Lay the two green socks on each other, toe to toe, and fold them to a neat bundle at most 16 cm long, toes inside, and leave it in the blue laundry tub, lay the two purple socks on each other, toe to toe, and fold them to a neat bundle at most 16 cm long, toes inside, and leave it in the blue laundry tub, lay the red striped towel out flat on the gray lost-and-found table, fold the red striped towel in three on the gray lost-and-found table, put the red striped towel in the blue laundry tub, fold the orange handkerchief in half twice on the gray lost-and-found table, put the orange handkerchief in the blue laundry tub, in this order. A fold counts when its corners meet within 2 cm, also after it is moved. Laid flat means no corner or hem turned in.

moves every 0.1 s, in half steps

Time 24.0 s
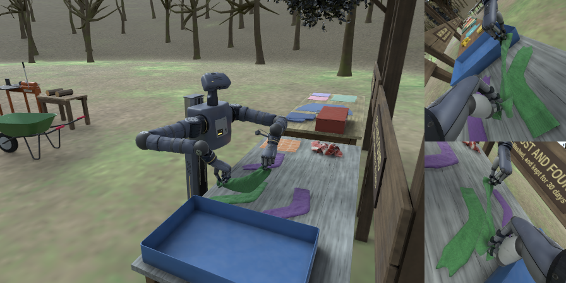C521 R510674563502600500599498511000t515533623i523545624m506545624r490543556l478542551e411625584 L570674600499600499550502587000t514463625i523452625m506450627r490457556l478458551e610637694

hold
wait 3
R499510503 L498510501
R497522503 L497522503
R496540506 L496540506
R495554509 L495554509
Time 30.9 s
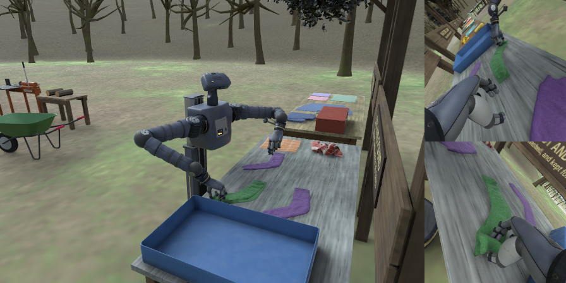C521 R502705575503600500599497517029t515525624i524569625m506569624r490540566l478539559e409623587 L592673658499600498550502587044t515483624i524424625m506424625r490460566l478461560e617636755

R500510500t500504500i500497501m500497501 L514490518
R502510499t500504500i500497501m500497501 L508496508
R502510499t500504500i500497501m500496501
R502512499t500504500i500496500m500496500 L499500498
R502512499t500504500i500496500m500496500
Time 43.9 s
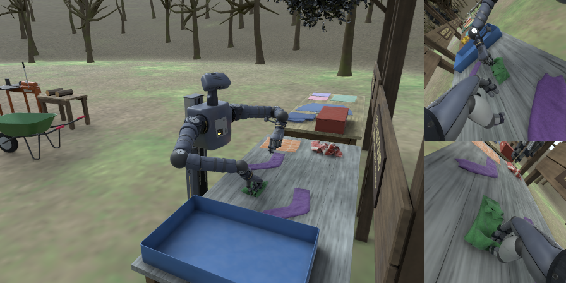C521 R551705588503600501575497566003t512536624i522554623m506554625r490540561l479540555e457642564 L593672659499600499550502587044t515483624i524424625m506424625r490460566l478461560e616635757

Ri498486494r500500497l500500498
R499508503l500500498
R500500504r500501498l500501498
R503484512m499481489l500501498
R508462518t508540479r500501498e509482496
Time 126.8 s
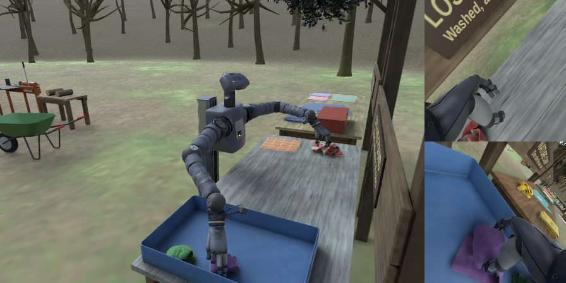C521 R503699450500600497500497400079t515500625i524594626m507594625r490540566l479540559e473631548 L681677687504600496432506573039t515480624i524426625m506426625r490460566l479460559e620629776

R510442509 L542506558500462500500
R521442519 L542506558500462500500
R535444531 L543504560501464497500
R545442540 L542504558501464497500e495492509
R549442544 L542506558499464498500
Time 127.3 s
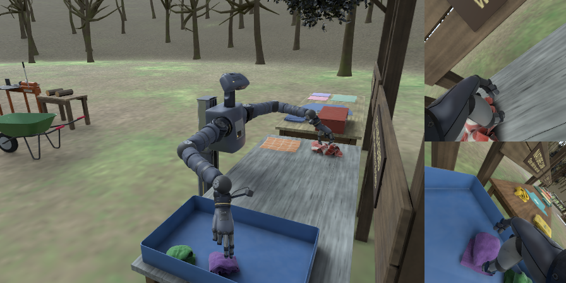C521 R511681457500600496500496400080t515500625i524594625m507594625r490540566l479540559e467626551 L694679706506600497409507541039t515480624i524426625m506426625r490460566l479460559e618628779

R549446544 L542506558499464498500
R546450541 L542508558502464499500
R535462531 L542506558502464499500
R523476518 L541504556499464498500
R513490510 L540504553499466498500
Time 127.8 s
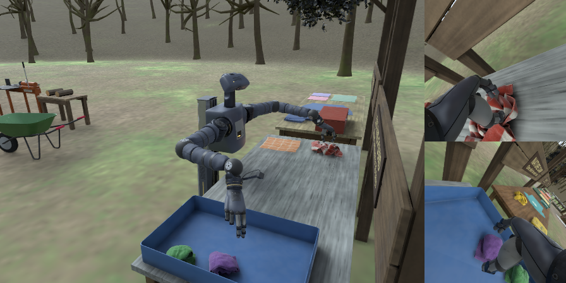C521 R521669466500600496500496400080t515499625i524594625m507594625r490540566l479540559e466625551 L706680722508600499401508508039t515480624i524426625m506426625r490460566l479460559e618629779

R503498503 L536506550501468497500
L527504538501476497500
L517502525502484499500
L509500511
L501500502500498500500
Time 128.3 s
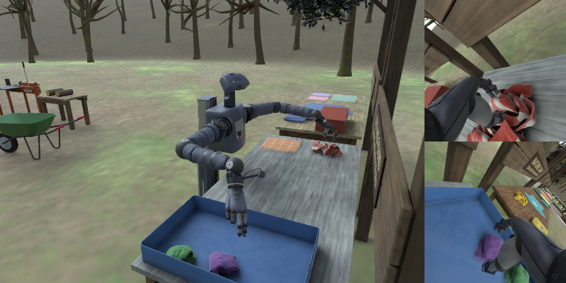C521 R522669467500600497500497400080t515499625i524594625m507594625r490540566l479540559e466625551 L712681731509600501401509488039t515480624i524426625m506426625r490460566l479460559e620630777

hold
L500500500
hold
L500500500
R504498505500498500500t500507500i500492500m500492500 L500504500500498500500t500509500i500491500m500491500
R510496513501494497500t500511500i500488500m500488500 L503512501501496502500t500511500i500490500m500490500
R521494524503486497500t500511500i500489500m500488500 L508526503500494504500t500509500
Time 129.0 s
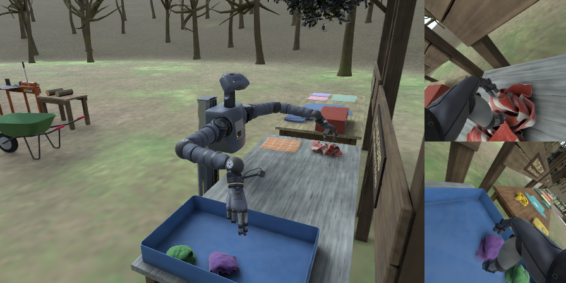C521 R523669468501600497502497400067t515505625i524587626m507587625r490540566l479540559e465624552 L713682731508600501401508486053t515487624i524419625m506419625r490460566l479460559e620630776

R535490537502476495500t500510500i500489500m500488500 L512540503498490505500
R546488546504470494500t500510500i500495500m500495500 L512548503499488507500
R548486551506468493500i500495500m500495500 L512548503499488507500e518508475
R551486552506468493500t500502500i500496500m500497500e492502506 L510546502500490504500e514506477
R551488552506466493500t500499500i500499500m500499500 L507538501
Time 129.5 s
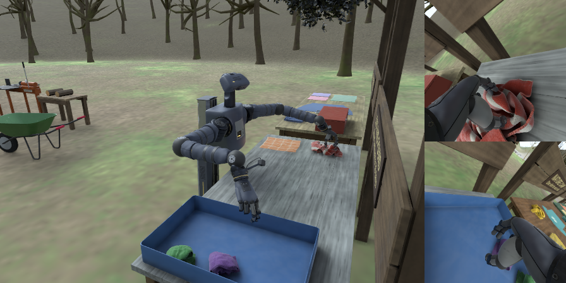C521 R535666481506600502529500404043t515518625i524577626m507576625r490540566l479540559e462623554 L716695732502600501403502477060t515491624i524416625m506416625r490460566l479460559e624633771

R551488552505466491500t501507499i499495499m500496499r500500499 L501534502500498500500
R548486551505468491500t500502500i500499500m500499500r499500500 L500532500
R550484551506468493500t500507499i500496499m500496499 L500526500
R552486552506466493500t500498500i500501500m500501500r500500501 L500520500
R552488552506466493500 L500514500
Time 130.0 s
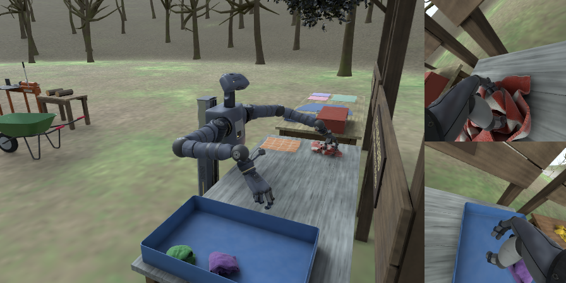C521 R549662495511599509558501418035t515522624i524573625m506573625r490540566l479540559e462623553 L716702732503600500403503476060t515491624i524415625m506416625r490460566l479460559e625635769

R551488552506468493500 L498510501i500501500
R552488552506468493500 Lm500500501
R552486552505466491500
R552486550505468491500
R549488549506470493500 Li501502501m501500501
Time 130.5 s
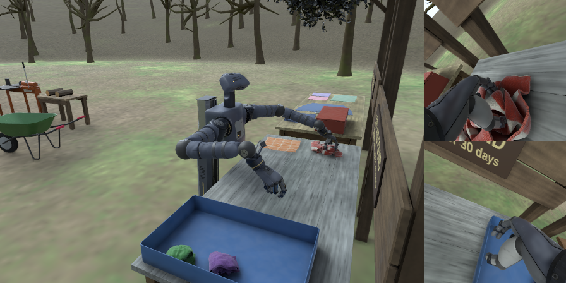C521 R563658510514597518580499440040t515519624i523574625m507574625r490540566l479540559e467625551 L716702732503600501403503476060t515491624i523415625m506416625r490460566l479460559e625635769

R541490541505474496500
R530492529503482497500
R518496516501490497500
Lt500500501
R503500501 Li500502500
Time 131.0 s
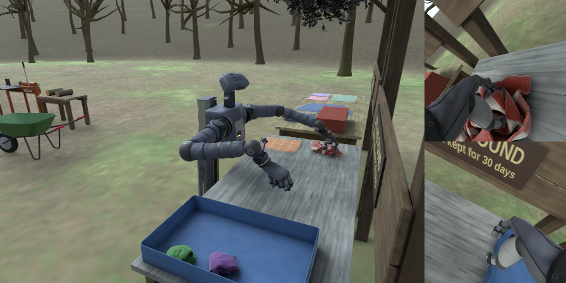C521 R570657517514597522588498453040t515519624i523574625m507574625r490540566l479540559e471626549 L716702732503600501403503476060t515491625i524415626m507416626r490460566l479460559e625635769

hold
hold
R502500499 L490510487500504504500t500497500m500503500r500500499
L479510472500510504500t500491499i499504500m499505499r500500497l500500498
L466510451499516503500t501486498i499507499m499508498
L455510434499520503500i500508499m500508499r500500497l501500497
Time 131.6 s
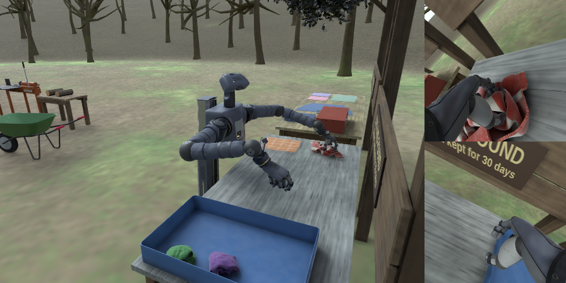C521 R570657517514597522588498453040t515519624i523574625m507574625r490540566l479540559e471626549 L712702726503600500402503482049t515483624i523418625m506419624r490460564l479460558e624635770

L446508425502524504500i500507500m500507500r500500497
L444508420502526504500t500499500m500505501r500500497l501500498e503496497
L442508416499526503500t499501501r500500497l500500498e504498494
L442508416499526503500i501503500r500499498e505504491
L441510417500526504500t500501500m500502500l500499499e509502485
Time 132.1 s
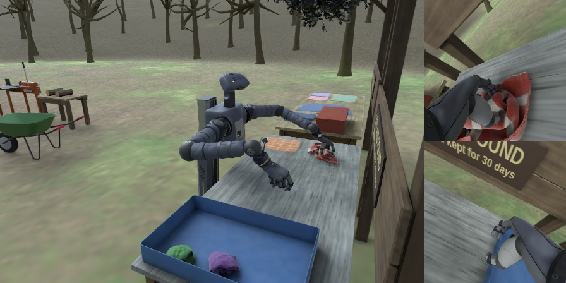C521 R570657517514597522588498453040t515519624i523574625m507574625r490540566l479540559e471626549 L698702705503600500400503504038t515479624i523424625m506427625r490460560l479460554e625635770

L440508419500526504500i501503500r500499501l500500501
L440508419502524504500t500501500
L438508420501522502500i500501500r500500502l500501502
L436508421499522503500r500500502l500500502
L436508421499522503500r500500502e516506467
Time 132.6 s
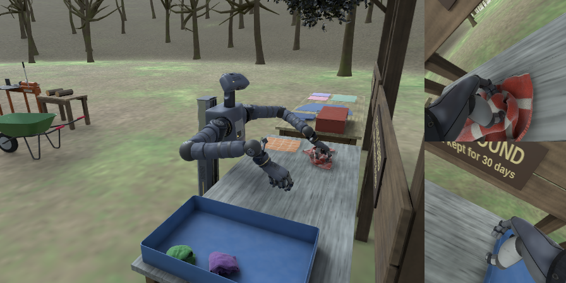C521 R570657517514597522588498453040t515519624i523574625m507574625r490540566l479540559e471626549 L682702684503600499403503525038t515480624i523426625m506428624r491459562l479460556e628637764

L434508422502520504500m501500501l500500502e518506462
L435508423502520504500r500500502e519508457
L435508423501520502500t500501500e518510455
L435508423501518502500m500499501e518510451
L433508424499514503500e518510445
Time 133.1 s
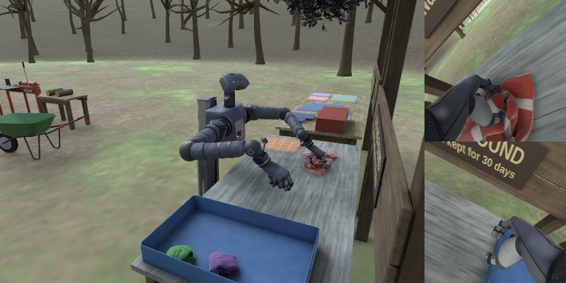C521 R570657517514597522588498453040t515519624i523574625m507574625r490540566l479540559e471626549 L667702665503600499409503541038t515480624i523426625m506429624r491459564l478460558e633639753

L431508425499510503500
L429508426502508504500
L430508428502508504500
L430508428501506502500e511512428
L430508428501506502500e508510421
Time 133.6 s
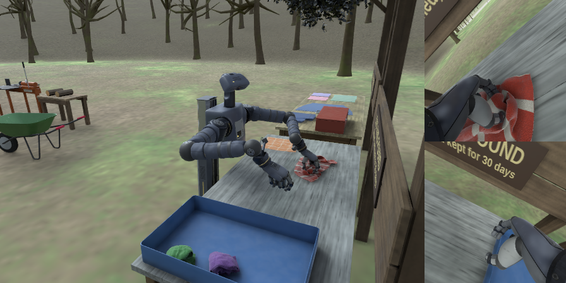C521 R570657517514597522588498453040t515519624i523574625m507574625r490540566l479540559e471626549 L648702643502600499412503548038t515481624i523426625m506429624r491459564l478460558e636642735

L429508426501506502500e502516419
L434508432501506502500e498516423
L458506457
hold
hold
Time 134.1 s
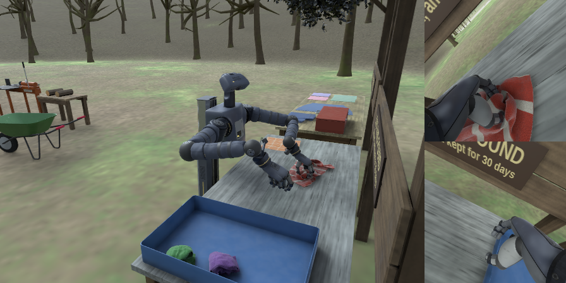C521 R570657517514597522588498453040t515519624i523574625m507574625r490540566l479540559e471626549 L635702629503600498414503551038t515481624i523426625m506429624r491459564l478460558e636644720

hold
L498508501
L497508499
L478508479503504503500
L450508449
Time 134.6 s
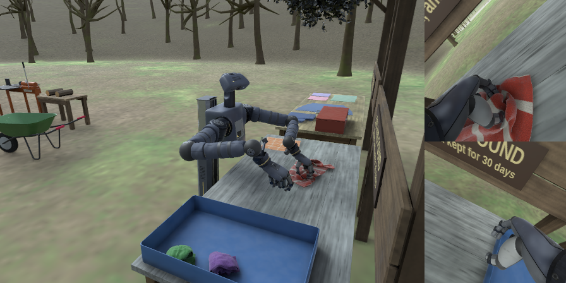C521 R570657517514597522588498453040t515519624i523574625m507574625r490540566l479540559e471626549 L634702628502600499414503551038t515481624i523426625m506429624r491459564l478460558e636645718

L433508431501506502500e485514419
L429508426501508502500e481508415
L430506428501506502500e475510415
L431506429501506502500e468512416
L433508431501506502500e466508421
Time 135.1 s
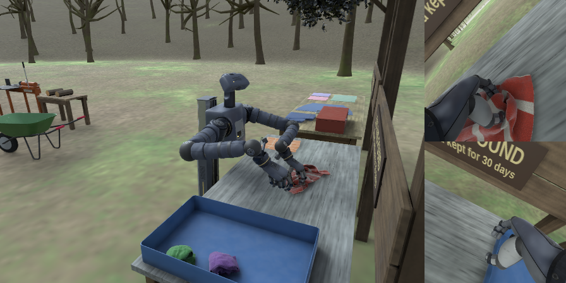C521 R570657517514597522588498453040t515519624i523574625m507574625r490540566l479540559e471626549 L616702609502600499417503556038t515481624i523426625m506429624r491459564l478460558e631647696

L435508434501506502500
L447508447501506502500
L463508464
L481496480
L492482492
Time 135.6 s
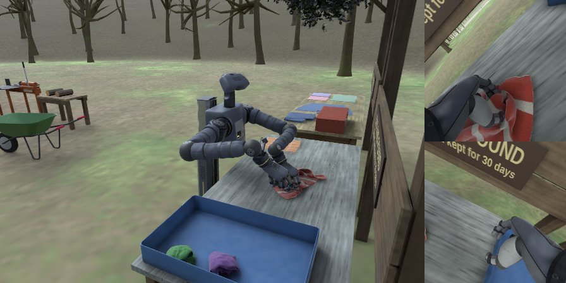C521 R570657517514597522588498453040t515519624i523574625m507574625r490540566l479540559e471627549 L604701596502600499419502558038t515481624i523426625m506429625r491459564l478460558e624648682

L501462502
L507440510e513464505
L519436524500498500500l501500501
L533444542500496500500m500499500r500500501
L548456556500494500500m500498500
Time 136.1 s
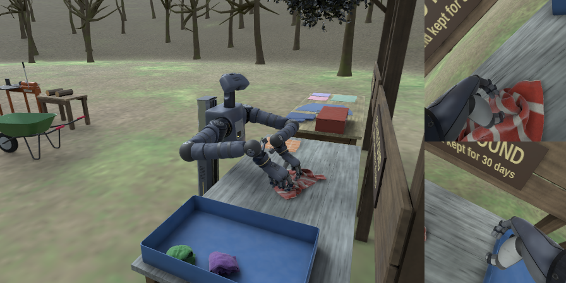C521 R570657517514597522588498453040t515519624i523574625m507574625r490540566l479540559e471627549 L608688601502600499418502557039t515481624i523426625m506428625r491459565l479461559e628641687

L555466563500494500500m500498500r500501501
L557468567501494502500e530480570
L556470570503492501500m500499500e526478571
L556470570502492499500e523480575
L555470568500494500500e519480575
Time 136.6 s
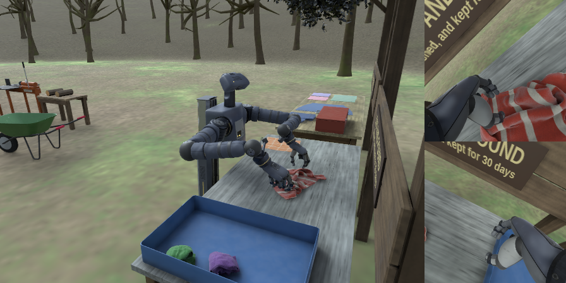C521 R570657517514597522588498453040t515519624i523574625m507574625r490540566l479540559e471626549 L624679620502600499414502552040t515481624i523426625m506426625r491460566l479461559e636636707

L554470566500494500500
L551472563500494500500
L541478550500494500500
L529484533
L514492518
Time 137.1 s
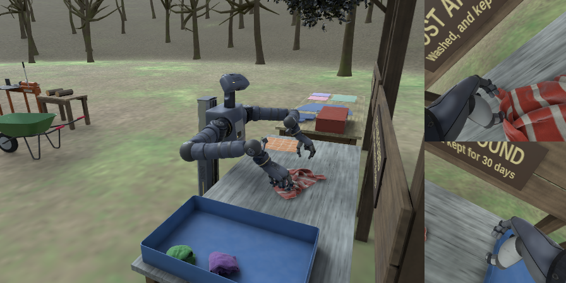C521 R570657517514597522588498453040t515519624i523574625m507574625r490540566l479540559e471627549 L636672635502600499412502547040t515481624i523426625m506426625r491460566l479461559e638633724

hold
hold
hold
R509502511498494501500 L498504505500494500500
R522506526498488501500 L493508509500486500500
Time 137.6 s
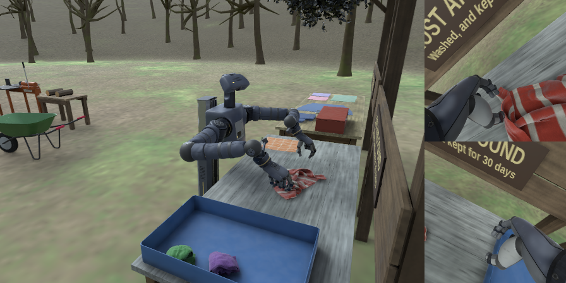C521 R571657518513597522589498454040t515519624i523574625m507574625r490540566l479540559e471627549 L636672636502600499411502546040t515481624i523426625m506426625r491460566l479461559e638633725

R536510543496480500500 L489514515500478500500
R548514556492472501500e529506487 L483518520500470500500
R556516565490468502500e539506484 L480522524502466499500
R558516571492466501500 L479522526502464499500e500496478
R561516572492466501500 L479524526499464498500e500480478
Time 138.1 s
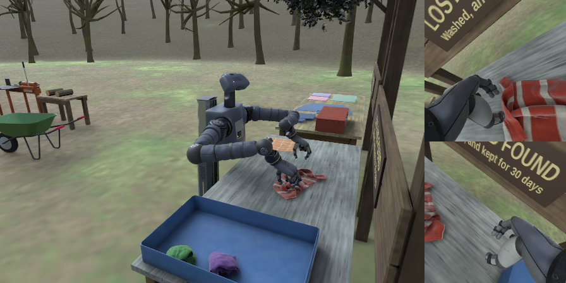C521 R584661533507598518598497479040t515519624i523574625m507574625r490540566l479540559e480629546 L631677642502600500402502519040t515481624i523426625m506426625r491460566l479461559e638634721

R560518570490466502500 L478522525499464498500e501466476
R558518571491464499500 L479522526500462500500e500466474
R558518571491464499500 L479520526502462499500e498474470
R559516573491466499500e539508494 L480520524502464499500e497478473
R559516573492466497500e566520498 L482520523500468500500e495486478
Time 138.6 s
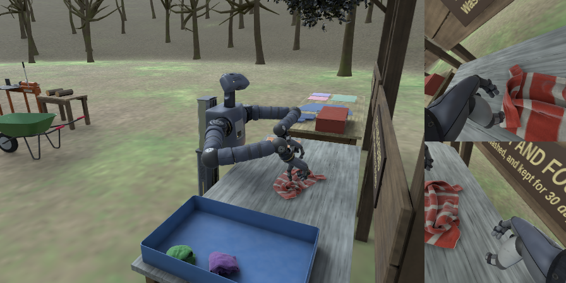C521 R598666551502599511599497510040t515519624i523574625m507574625r490540566l479540559e498633543 L626682648504600500401504487040t515481624i523426625m506426625r491460566l479461559e638627714

R558516571492466497500 L486514519500476500500e498486486
R558520571491466495500 L491510510500484500500e499494487
R558516571491466495500 L497504503e497496493
R557518572491466495500 L497502503
R557518572491466495500 L499498503501500502500
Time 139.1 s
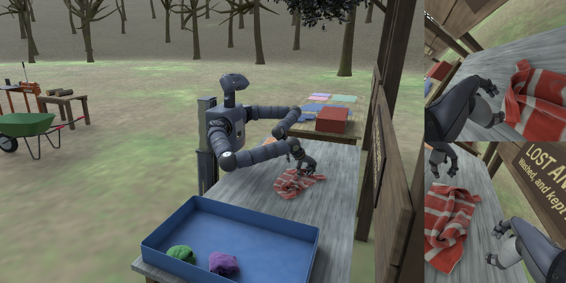C521 R614671570503600503591496542040t515519624i523574625m507574625r490540566l479540559e518639545 L623686652504600501404504471040t515481624i523426625m506426625r491460566l479461559e637625711

R558514571493466494500
R558518571493466494500e576506524 L500500500
R557518572491466495500e575504529
R557516572491466495500
R557518572493466494500
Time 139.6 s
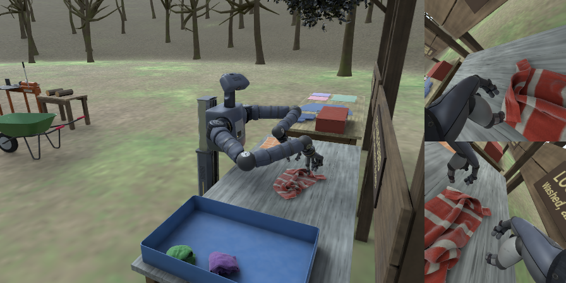C521 R632676592508600497570497572040t515519624i523574625m507574625r490540566l479540559e539642552 L623685652503600501404503471040t515481624i523426625m506426625r491460566l479461559e637625711

R558518569494466492500
R556518570496466491500 L500500500
R556518570496466491500
R556516570498466490500
R556516570498466490500e563502562
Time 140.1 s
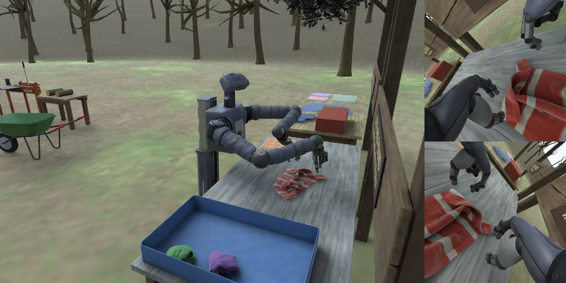C521 R648681611517599497542496591040t515519624i523574625m507574625r490540566l479540559e559646567 L623685652503600501404503471040t515481624i523426625m506426625r491460566l479461559e637625711

R556518570496466491500e565496570
R554516566496466491500e561496576
R549514559496470491500e554494577
R537510545497478493500
R523506529499484494500
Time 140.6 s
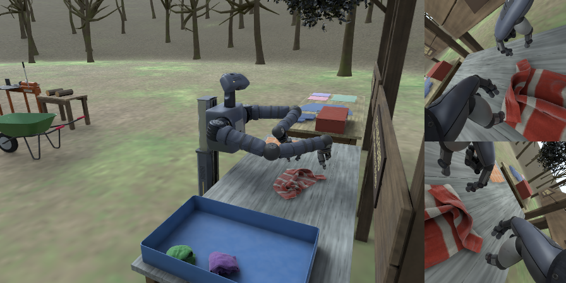C521 R662685628524597500514497599040t515519624i523574625m507574625r490540566l479540559e574644587 L623685652503600501404503471040t515481624i523426625m506426625r491460566l479461559e637625711

R512504512
R503500503
hold
hold
R500504500498500501500t500495500i500505500m500505500 L497504499500496500500t500504500i500495500m500495500
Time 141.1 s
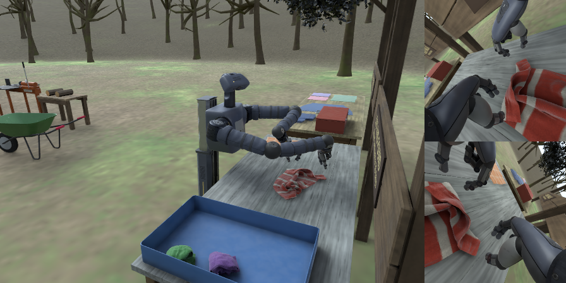C521 R664685630526597501511496599040t515519624i523574625m507574625r490540566l479540559e576644590 L623685652503600501404503471040t515481624i523426625m506426625r491460566l479461559e637625711

R501510502t500492500i500507500m500507500 L495508498500492500500t500510500i500490500m500490500e496494484
R503514501496500502500e504500509 L495514498500488500500e493490479
R504518500496500502500 L494516496501484497500e497494477
R503518503496500502500t500499500 L492518497501484497500e496498476
R502522506494500502500 L490520496500484500500e493506475
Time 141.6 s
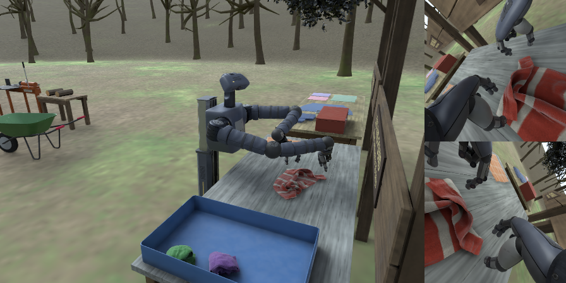C521 R665690630525597498511499599054t515512624i524581625m507581625r490540566l479540559e577644593 L622689651504600502409504460059t515491624i523416625m506416625r491460566l479461559e636624706

R506518504 L491518495500482500500e494502476
R505520502496500502500 L494518496500484500500e492500475
R503516501496500502500e503492507 L494514496500488500500e496496480
R501512502e503486503 L495512498500490500500e496494484
R501514502497500499500e501492502 L497516499e495494489
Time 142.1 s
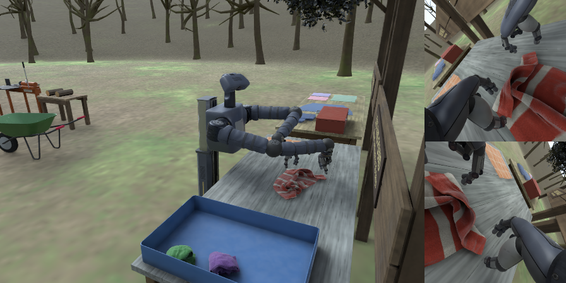C521 R666694631524597495511503599054t515512624i524581625m507581625r490540566l479540559e579643595 L620694650504600502415504448060t515491624i523416625m506416625r491460566l479461559e635623700

R498526501e499508503 L498524501e494500492
R500534500e501508506 L500532500e499510492
R500540500e501506506 L502540499e499520492
R500534500e499516509 L500534500
R500524500e502516510 L499524503
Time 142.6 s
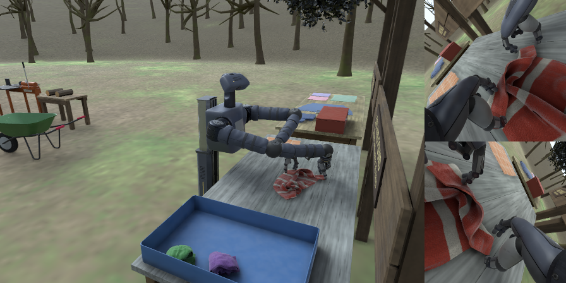C521 R666703631524597494511504599054t515512624i524581625m507581625r490540566l479540559e579646597 L620703650504600502415504447060t515491624i523416625m506416625r491460566l479461559e634626698

R500516500 L500516500
R500510500t500505500i500496500m500496500 L500510500t500495500i500504500m500504500
Rt500506500i500495500m500495500 L501506502t500494500i500505500m500505500
R501504502i500495500 L503504503i500505500m500505500
R501504502t500504500m500495500 L505502502t500495500i500505500m500505500
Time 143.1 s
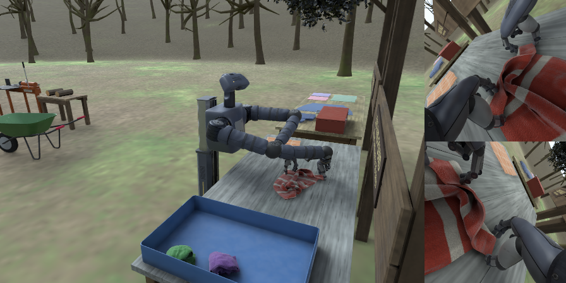C521 R666705632524597494511503599046t515517624i523578625m507577625r490540566l479540559e579647598 L620705650504600502415504447052t515487624i523420625m506420625r491460566l479461559e634628698

R501504502t500504500i500495500m500496500 L505502502t500496500i500505500m500505500
R501504502m500496500 L505502502t500496500i500505500m500505500
R501504502t500504500i500496500m500496500 L506502504t500496500i500504500m500505500
R501504502t500504500i500496500m500496500 L506502504t500496500i500504500m500505500
R501504502t500504500i500496500m500496500 L506502504t500496500i500504500m500505500
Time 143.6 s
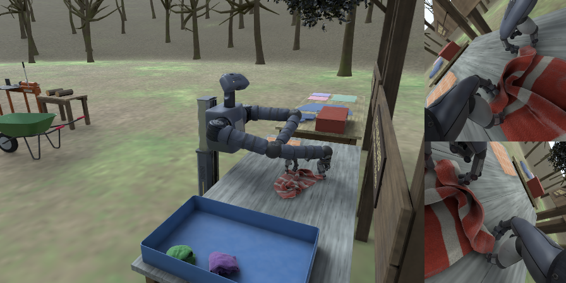C521 R666705633524597494511503599035t515522624i523574625m506571625r490540566l479540559e579647599 L621705651504600502415504447041t515482624i523426625m506426625r491460566l479461559e635627699

R501504502t500504500i500496500m500496500 Lt500496500i500504500m500505500
R501504502t500504500i500496500m500496500 L505502502t500496500i500504500m500505500
R501504502t500504500i500496500m500496500 Lt500496500i500504500m500505500
Rt500504500i500496500m500496500 Lt500495500i500504500m500505500
Rt500504500i500496500m500496500 Lt500495500i500504500m500505500
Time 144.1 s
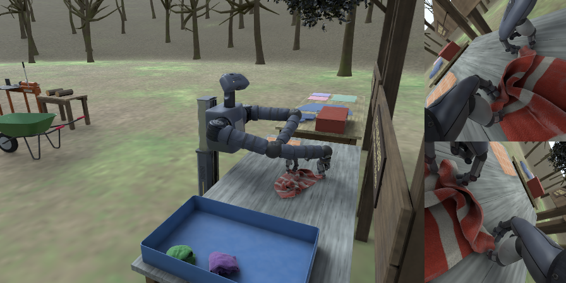C521 R666705634524597494511503599026t515527624i523570625m506565625r490540566l479540559e579647599 L622705651504600502415504447031t515478624i523431625m506432625r491460566l479461559e635627700

Rt499504500i500496500m500496500 Lt500495500i500504500m500505500
Rt499504500i500495500m500496500 Lt500495500i500504500m500505500
Rt500504500i500495500m500496500 Lt500495500i500504500m500506500
Rt500505500i500495500m500496500 L501504502t500494500i500505500m500506500
R500504500t500505500i500495500m500495500 L503504503t500494500i500505500m500507499
